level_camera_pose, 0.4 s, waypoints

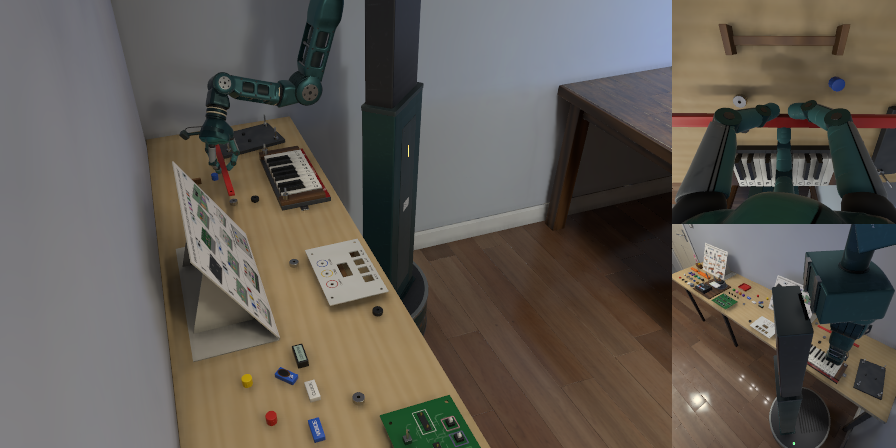R -377 864 1539, -4 100 -1, 21 2 98, 18, tips 0 -15 151, 13 7 150, -19 11 153. Base. Camera 954, -2 58 82, 100 3 0
R406716635496600499521502598018t500500500i500500500m500500500 B500500500

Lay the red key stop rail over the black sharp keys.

R434714644494600498521503598004t500502499i497498499m509495496
